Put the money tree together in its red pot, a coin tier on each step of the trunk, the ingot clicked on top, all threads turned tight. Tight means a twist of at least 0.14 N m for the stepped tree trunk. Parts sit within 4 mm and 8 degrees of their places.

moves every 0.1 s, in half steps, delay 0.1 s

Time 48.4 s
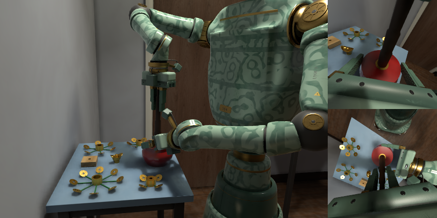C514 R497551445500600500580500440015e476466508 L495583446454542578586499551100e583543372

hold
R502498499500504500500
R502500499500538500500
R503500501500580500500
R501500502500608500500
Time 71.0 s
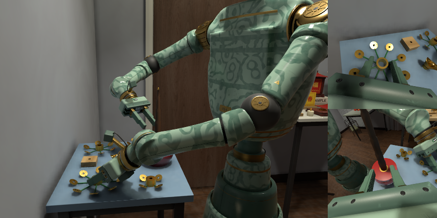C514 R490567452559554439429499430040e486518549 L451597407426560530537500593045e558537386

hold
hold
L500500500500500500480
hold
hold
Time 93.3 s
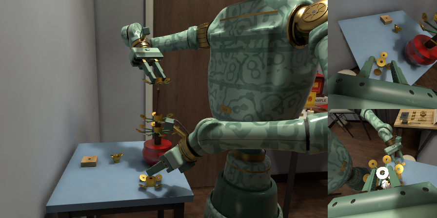C514 R498526444545568443421500438030e478498547 L495587404435564541553500585045e595534356

R500542500
R501548502
R501548502
R501544502
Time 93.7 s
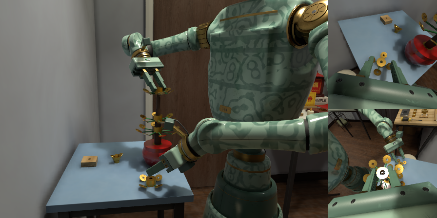C514 R498536444546568443421501438030e480502547 L495587404435564541553500585045e595534356

R500538500
R501538502
R501536502
R501532502
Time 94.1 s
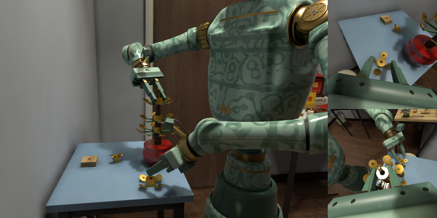C514 R498544444546568442421500438030e481506547 L495587404435564541553500585045e595534356

R501520502
hold
hold
R501498502500500500500
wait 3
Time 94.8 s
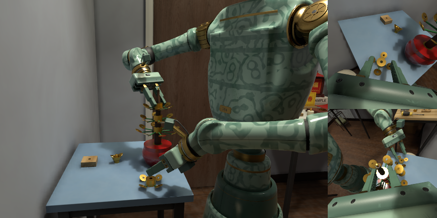C514 R498546443545568442421500438030e481507547 L495587404435564541553500585045e595534356

R500500500500500500513 L497508504
L494520505500498500500
L489530510
R499496503 L487534511
R493486513 L487530509
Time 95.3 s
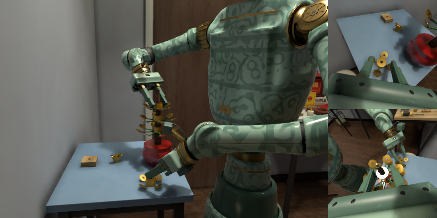C514 R498546443545568442421500438043e481507547 L493591406435564540552500585045e593537360

R485474523 L490524507
R473458536 L494512505
R466448544 L499502503500500500481
R469450540 L500498500
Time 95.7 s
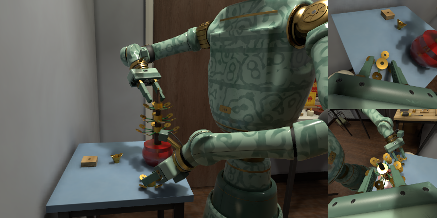C514 R494540449545568442421500438043e482502553 L491596407435564540552500585040e591538362

R478462531
R488480517
L500500500500500500496
hold
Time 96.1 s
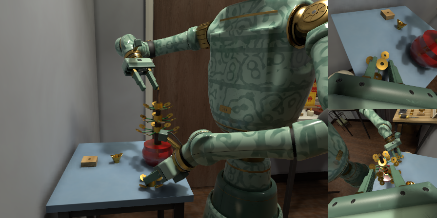C514 R490534454545568442421500438043e483499556 L491596407435564540552500585029e591538361

hold
hold
R487512506500500500507 L502480499
R471528510500502500515 L502456499500502500500
R454550512500506500500 L502430504498506501500
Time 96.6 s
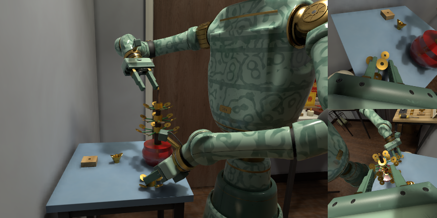C514 R488535455545568442421500438058e483500557 L491593407435564540552500585029e592537360

R443568511499508498504 L504414507500512500500
R440582505499508498500 L504402507500516500500
R441586498498508501500 L504398509500520500500
R442590491498508501500 L505392515500524500500
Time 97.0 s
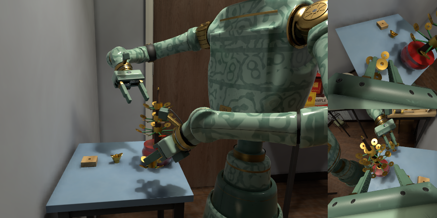C514 R475552456543567439418500443062e484506554 L492572408439565546561501579029e590529353

R446592487498508501500 L507392519502524499500
R450594480500508500500 L506392526500524500500
R453594474500508500500 L508394534500526500500
R461590466498508501500 L509396545500526500500
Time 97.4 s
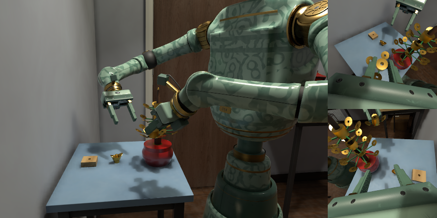C514 R465569453541566437416501446062e483515543 L493553412447565555572501570029e585518348

R468584462498508501500 L507398550502526499500
R480566465498508501500 L507404555500526500500
R492546470 L507410555500524500500
R497522481 L509424549500520500500
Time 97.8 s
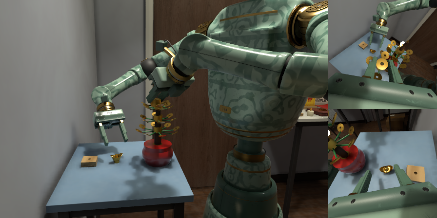C514 R460586445538564434413500451062e484523531 L494531424459565564584500554029e575510348

L506444539500514500500
L504468522500508500500
L502488508
hold
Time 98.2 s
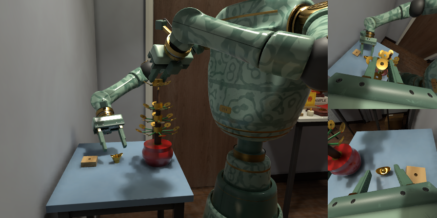C514 R459587444537565433413500451062e484523530 L495523429464565567588500548029e570506350

hold
hold
L501500515496500497500
L501500533488500495500
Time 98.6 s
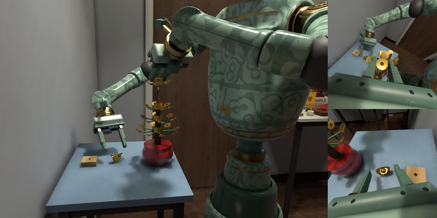C514 R459587444537565433413500451062e484523530 L495523430464566566588500548029e569506350

L500500554482500491500
L500502563479500488500
L500506563477500489500
L502510553477500489500
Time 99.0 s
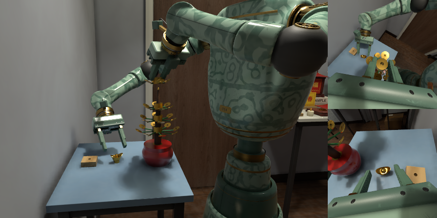C514 R459587444537565433413500451062e484523530 L495524443470578554588500548029e556499357

L503516537482500491500
L502522521487500493500
L502520508491500496500
L501516502
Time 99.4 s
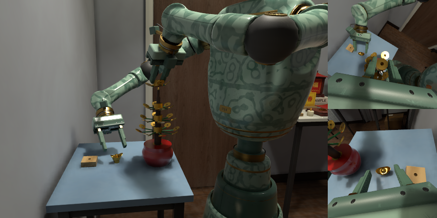C514 R459587444537565433413500451062e484523530 L495528447474584547588500548029e549496363

L499510503500500500500
L498508505
L498506505
L499508503
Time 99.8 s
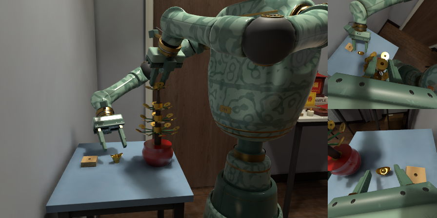C514 R459587444537565433413500451062e484523530 L495530448474584547588500548029e549497364

L502506499
L504504496
L505504493506500504500
L505502493512500505500
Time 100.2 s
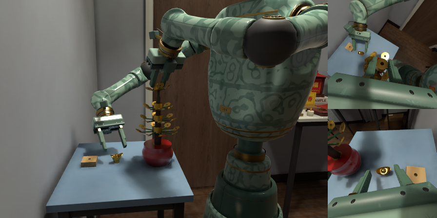C514 R459587444537565433413500451062e484523530 L495530447473583549588500548029e550498362

L505502493521500510500
L504500496527500513500
L503500496528500515500
L502500499525500514500
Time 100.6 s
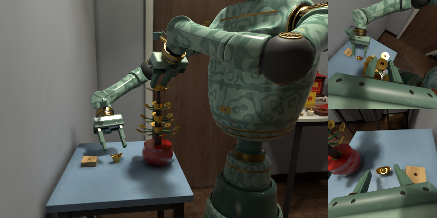C514 R459587444537565433413500451062e484523530 L495531446466571562588500548029e558508358

L502500499517500507500
hold
L500498500501500502500
hold
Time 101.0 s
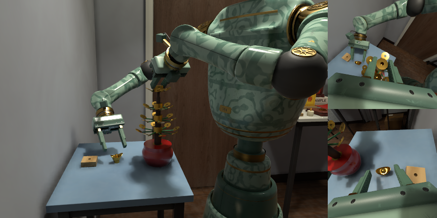C514 R459587444537565433413500451062e484523530 L495531446464565567588500548029e562512357

hold
L504508498
L504516500
L503520501
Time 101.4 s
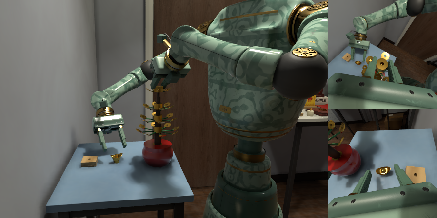C514 R459587444537565433413500451062e484523530 L496533446463564567588501548029e563513357

L503522501
L503518501
hold
hold
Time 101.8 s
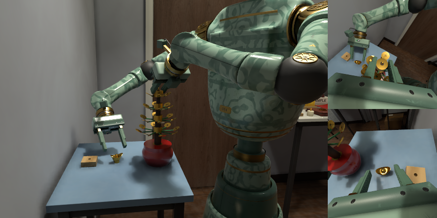C514 R459587444537565433413500451062e484523530 L496535446463564567588501548029e563514357

R504512496500504500500 L503502501499500498511
R508524489499506498500
R510530484
R508526485 L501496497
R506516490 L509484487
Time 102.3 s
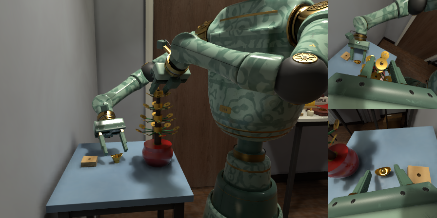C514 R461591442536564432412501453062e486526526 L496536446464565567588500548040e563514357

R503506496501500502460 L517470471
R500498500501500502460 L526454453
R500498500500500500460 L532444439
L536436433
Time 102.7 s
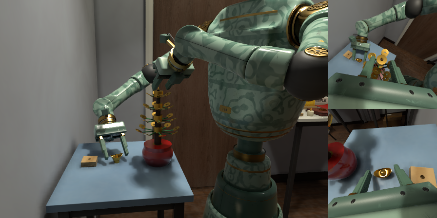C514 R461593441536564432412500453062e486527526 L500529439463565567588500548040e570509351

L537436435
L532444444
R501498502500500500460 L525456456
R501500502500500500490 L513476476
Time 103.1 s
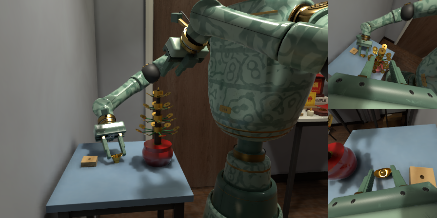C514 R461593441536564432412501453044e486527526 L507517426463565567588500548040e579502344

R500500500500500500490 L504490491
R500500500500500500490
hold
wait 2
R503480501
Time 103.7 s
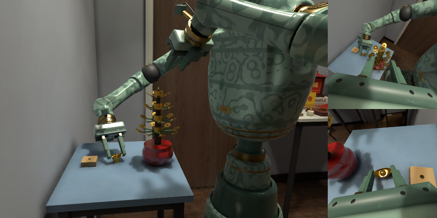C514 R461593441536564432412501453043e486527526 L508515424463565567588500548040e580501343

R503458501
R507432505500498500500
R515414508500496500500
R521402512500494500500
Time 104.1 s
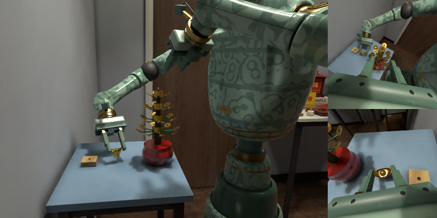C514 R462583442536564433412500453043e484521533 L508515424464565567588500548040e580502343

R525400514499492498500
R528398515499492498500
R531394513499492498500
R537394511499490498500
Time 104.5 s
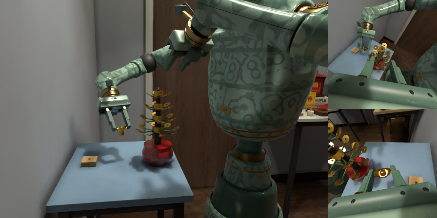C514 R467562445539565434414500449043e481512543 L508515424464565567588500548040e580502343

R538394510499490498500
R542394508500490500500
R545396504500492500500e492452520
R546400502499492498500
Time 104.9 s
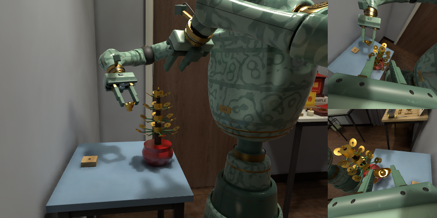C514 R477538447543565437418500443043e480502548 L508515424464565567588500548040e580502343

R543406501499492498500
R538420501499492498500
R531438500
R518466500499496498500
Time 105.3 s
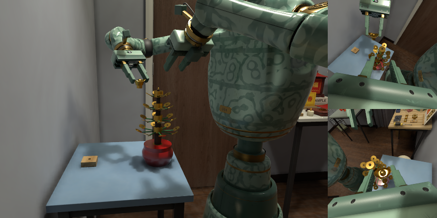C514 R484523447546564439420500440043e479496549 L508515424464565567588500548040e580502343

hold
hold
hold
R520500495
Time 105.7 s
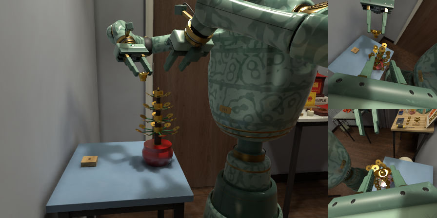C514 R485520447548564440421501439043e479496549 L507515424464565567588500548040e580502343

R539500489
R554502487
R556508487
R545518491500500500500
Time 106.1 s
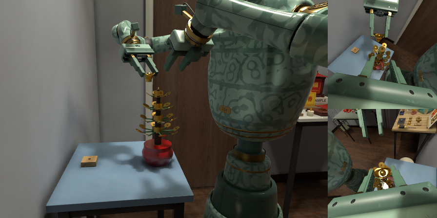C514 R495521445547564440421501439043e479497549 L508515424464565567588500548040e580502343

R529524495
R513518498
R504510498
R500506500
